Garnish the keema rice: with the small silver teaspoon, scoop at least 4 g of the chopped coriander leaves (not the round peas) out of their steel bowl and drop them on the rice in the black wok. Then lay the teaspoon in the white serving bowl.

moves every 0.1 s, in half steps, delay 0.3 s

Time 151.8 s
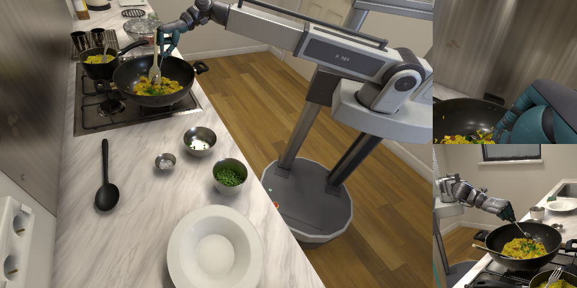C548 R455594449473587459412460473000t516542623i518553620m507533571r492529564l483531556e515565472

hold
R500498497
hold
hold
hold
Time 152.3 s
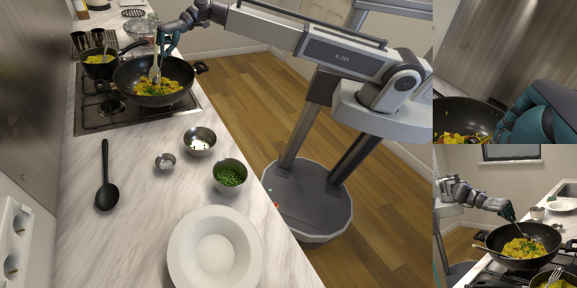C548 R455594449470588463418457463000t515543622i518553620m507533571r492529564l483531556e514565474

hold
R500498497499502498500
R500494497494512492500
R502490496487524483500
R502486496479534473500t506527486
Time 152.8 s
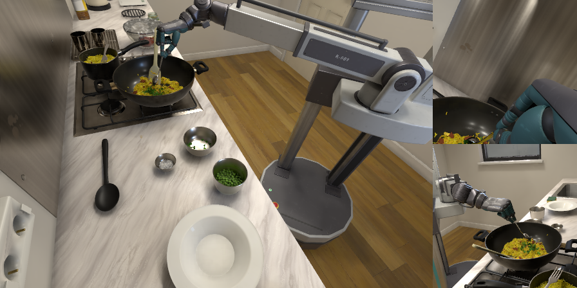C548 R455594449471588462418457463000t515543622i518553620m507533571r492529564l483531556e514565474

R502484496476542468500
R500484497473548465500
R502482496472550463500
R505482496472550463500
R505482494472550463500
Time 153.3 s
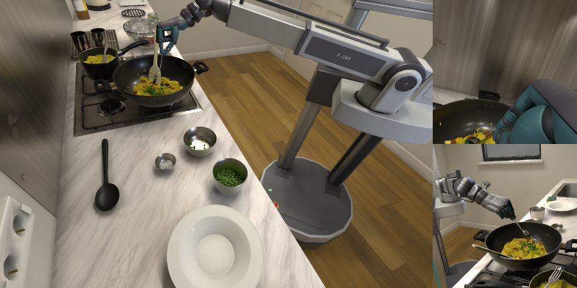C548 R455590449479586453403477501000t516542623i518553620m507533571r492529564l483531556e516559468

R510482487474550462500
R515480481474550462500
R522478476474550462500
R524478472475548461500
R525476471475548461500
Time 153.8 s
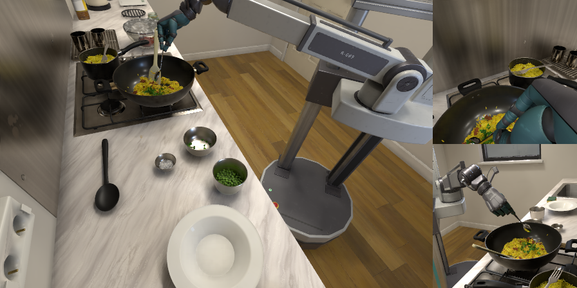C548 R457585446483578440414518548000t516543623i518553620m507533571r492529564l483531556e516549460

R527478467475548461500
R538480454477548460500
R548486438481548462500
R556492425486542465500
R561496418491534469500
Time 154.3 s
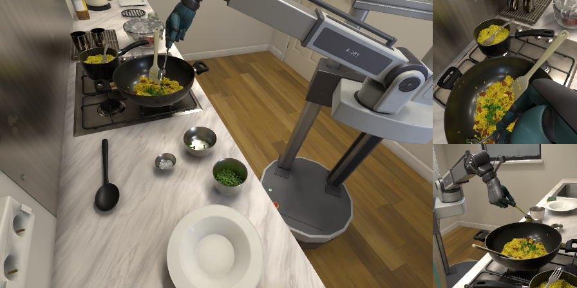C548 R464580439480570432451553569000t516543623i518553620m507533571r492529564l483531556e514540452

R564500416494530472500
R564504416495530474500
R563518421496526475500
R559532430497520477500
R555550443499514478500
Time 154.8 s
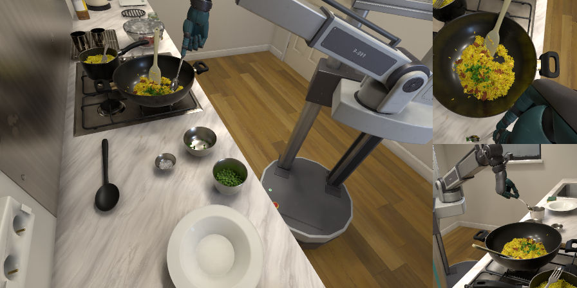C548 R479579419475570433496568573000t516542623i518553620m507533571r492529564l483531556e519534433

R552562456499510483500
R549566462502506486500
R546562465502506486500t507527486
R537548472502504489500
R524534479501502492500
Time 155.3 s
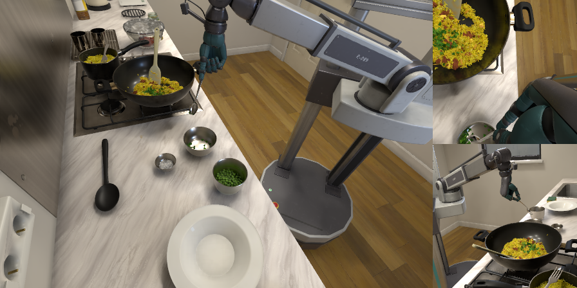C548 R495592404477574437521567571000t516542623i518553620m507533571r492529564l483531556e527541417

R512518489
R504506495
hold
R500498497
hold
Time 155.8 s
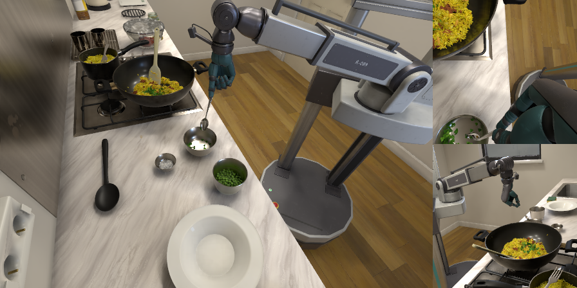C548 R502602399481576438528564571000t517542623i518553620m507533571r492529564l483531556e532551412

hold
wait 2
R500502497502502499500
R504512492510510493500
R506524485517518487500
R508528484521520481500
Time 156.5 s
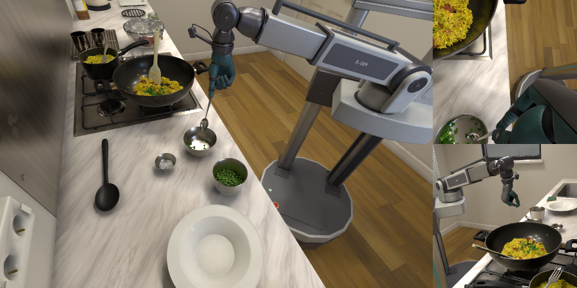C548 R502602399481577439529564571000t517542623i518553620m507533571r492529564l483531556e531551411

R506528485519520483500
R503528490514514489500
R502528496
R502526496
R499526496499500498500
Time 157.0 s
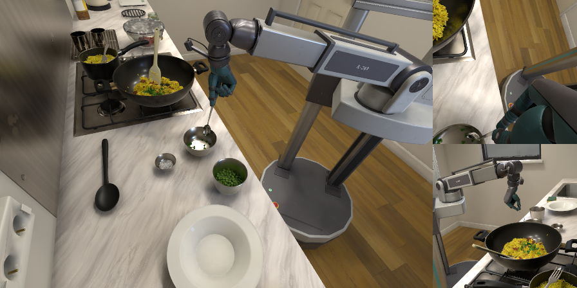C548 R504609397483588455548547574000t517542623i518553620m507533571r492529564l483531556e526557401

R499526496494502502500
R498524494489502506500
R497520490480502510500
R493518485476504511500
R488512481482504509500t504527486
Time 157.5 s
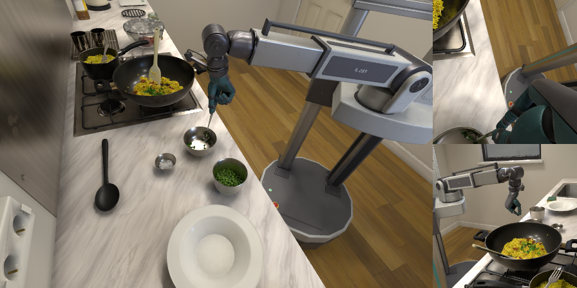C548 R504616396482586453549549572000t517542623i518553620m507533571r492529564l483531556e526562402

R484506479488504507500
R485504477492502506500
R486504478494502505500
R487504480489502506500
R488504484486502508500
